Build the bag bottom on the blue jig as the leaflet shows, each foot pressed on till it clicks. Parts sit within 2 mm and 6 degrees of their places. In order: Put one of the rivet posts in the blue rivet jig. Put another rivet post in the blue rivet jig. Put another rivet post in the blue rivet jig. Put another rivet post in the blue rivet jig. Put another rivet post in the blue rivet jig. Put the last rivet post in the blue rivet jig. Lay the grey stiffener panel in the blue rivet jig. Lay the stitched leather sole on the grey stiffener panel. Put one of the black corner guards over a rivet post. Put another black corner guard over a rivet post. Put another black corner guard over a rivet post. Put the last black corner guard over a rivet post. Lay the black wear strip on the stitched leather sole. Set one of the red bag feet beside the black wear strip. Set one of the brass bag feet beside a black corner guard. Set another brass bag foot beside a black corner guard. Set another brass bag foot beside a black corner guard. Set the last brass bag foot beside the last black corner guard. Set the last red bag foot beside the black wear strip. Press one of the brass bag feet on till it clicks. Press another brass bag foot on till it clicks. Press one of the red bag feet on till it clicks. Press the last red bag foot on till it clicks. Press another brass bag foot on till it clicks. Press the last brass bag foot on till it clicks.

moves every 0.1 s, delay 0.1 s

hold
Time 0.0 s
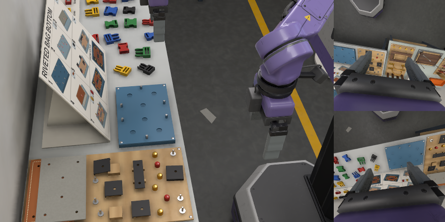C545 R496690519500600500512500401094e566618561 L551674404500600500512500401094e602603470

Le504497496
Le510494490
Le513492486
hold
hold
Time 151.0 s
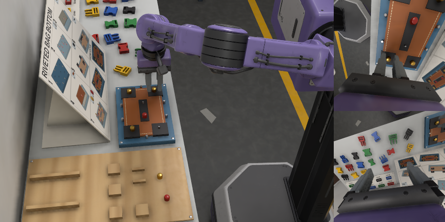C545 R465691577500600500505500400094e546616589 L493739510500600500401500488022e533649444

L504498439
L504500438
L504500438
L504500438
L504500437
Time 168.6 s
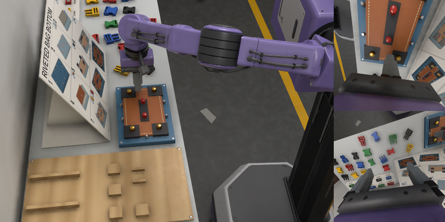C545 R465690576500600500505500400094e546617589 L483740513499600500401499488000e532654452

L522500502
L515500502
L508502501
L504505501
L501509500
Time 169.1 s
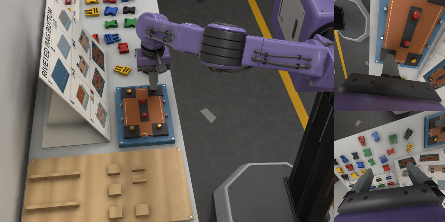C545 R465690576500600500505500400094e546617589 L493740514499600500401499488000e533651448

L500511500
L500512500
L500515500
hold
hold
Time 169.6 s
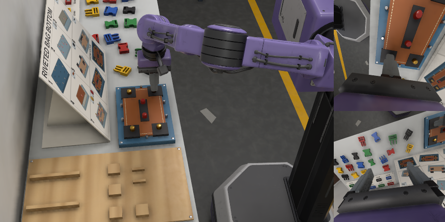C545 R466690576500600500505500400094e546616589 L493741514499600500401499488000e532652449

hold
L500505500
L499496498
L494495490
L488495481e503493489
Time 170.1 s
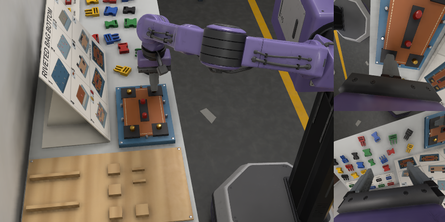C545 R465691576500600500505500400094e546617589 L493741514500600500401500488000e532652448

L484497472
L482498469
L484499474
L488500482
L493503491
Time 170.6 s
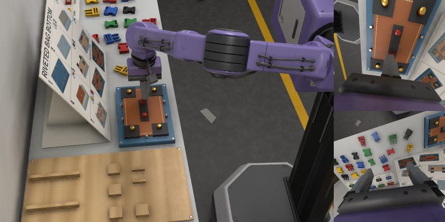C545 R465690576500600500505500400094e546617589 L485740502500600500401500488000e534650442

L498505497
L500508500
L501510500
L500512500
L500515499
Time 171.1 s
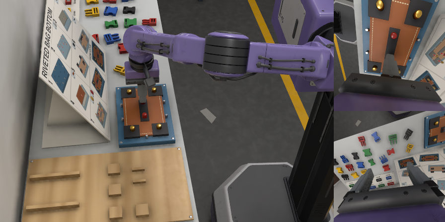C545 R466690576500600500505500400094e546616589 L485741501499600500401499488000e533651442

L500516499
L500515499
hold
hold
L500505499
L500496498
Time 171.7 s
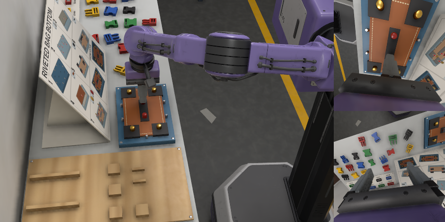C545 R466690576500600500505500400094e546617589 L485741501499600500401499488000e533652442

L501495489
L502495479
L505497468
L505498465
L504499470
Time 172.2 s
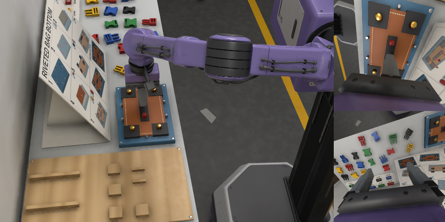C545 R465690576500600500505500400094e546617589 L485740495500600500401500488000e535650436

L502500480
L501502490
L500505497
L501508499
L500511500
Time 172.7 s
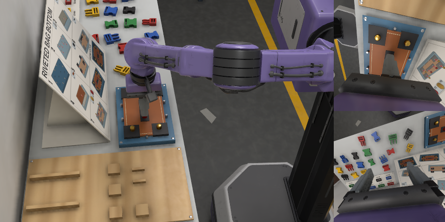C545 R465690576500600500505500400094e546617589 L487741486500600500401500488000e537649430

L500512500
L500515500
L500516499
hold
hold
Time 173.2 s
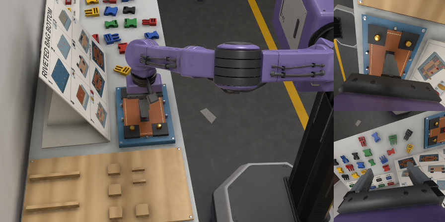C545 R466690576500600500505500400094e546616589 L487741486499600500401499488000e537650430

L500505499
L502496498
L508495492
L515495485
L523496477
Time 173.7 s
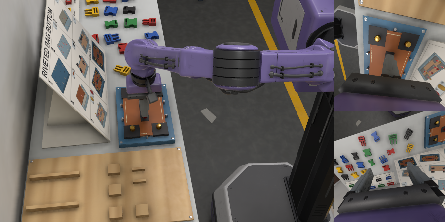C545 R465691576500600500505500400094e546617589 L487741485500600500401500488000e538649429

L526498474
L522499478
L515501485
L507503493
L503505497
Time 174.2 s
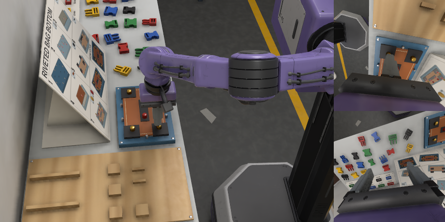C545 R465690576500600500505500400094e546617589 L497740476499600500401499488000e544646418

L501508500
L500510500
L500512500
L500515500
L500515499
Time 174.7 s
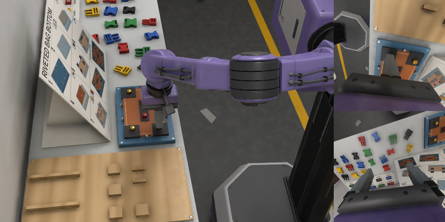C545 R466690576500600500505500400094e546616589 L498741475499600500401499488000e544646418

hold
hold
L500505499
L499496499
L493495499
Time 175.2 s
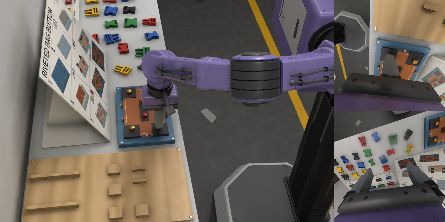C545 R466690576500600500505500400094e546617589 L498741475499600500401499488000e544647418

L484495498
L473497498
L464498497
L462499496
L467500496
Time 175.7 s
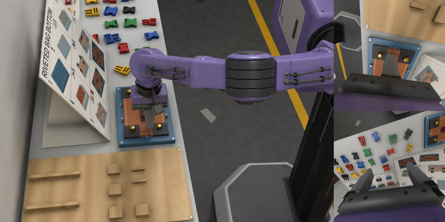C545 R465690576500600500505500400094e546617589 L489740474500600500401500488000e542648421

L477500497
L485500498
L493502499
L497505500
L500509500
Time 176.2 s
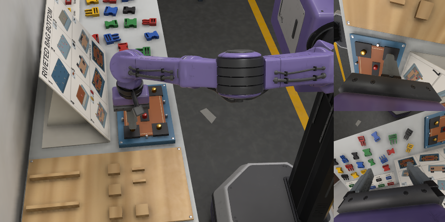C545 R465690576500600500505500400094e546617589 L479740473500600500401500488000e539651425

L500511500
L500512499
L500515499
L500516499
hold
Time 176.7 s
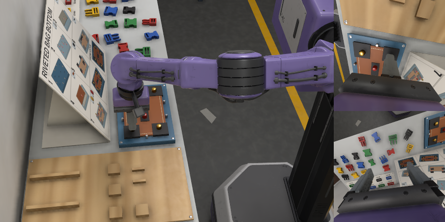C545 R466690576500600500505500400094e546616589 L479741473499600500401499488000e538652426

hold
L500505499
L500495499
L501486501
L504477505
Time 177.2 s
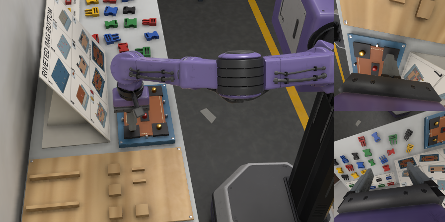C545 R465691576500600500505500400094e546617589 L479741473500600500401500488000e539651425

L515470518
L525469531500500500540
L532472543500500500540
L535476547500500500540e502478515
L536479549500500500540
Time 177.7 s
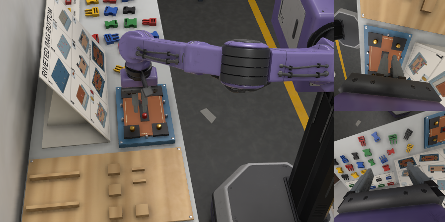C545 R465690576500600500505500400094e546617589 L486729482499600500401499488028e541644426

L537480549500500499540
L536481547500500499526
L534483544
L528486537
L523489530
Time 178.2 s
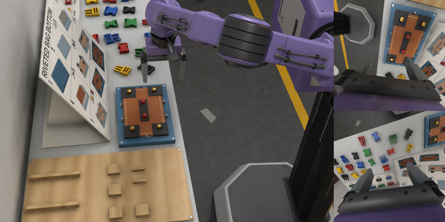C545 R465690576500600500505500400094e546617589 L501720504499600500401499488094e540636436

L516492521
L510494513
L505497507
hold
hold
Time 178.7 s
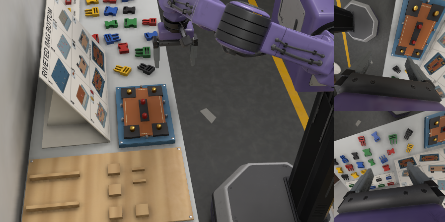C545 R465690576500600500505500400094e546617589 L508717514500600500401500488094e540634441

hold
hold
hold
hold
hold
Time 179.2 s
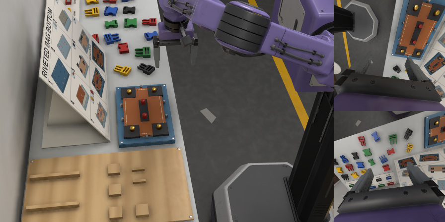C545 R465690576500600500505500400094e546617589 L508717514500600500401500488094e540634441

hold
hold
hold
hold
hold
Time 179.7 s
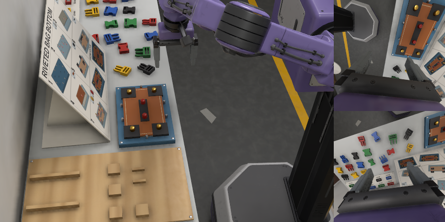C545 R465690576500600500505500400094e546617589 L508717514500600500401500488094e540634441

done
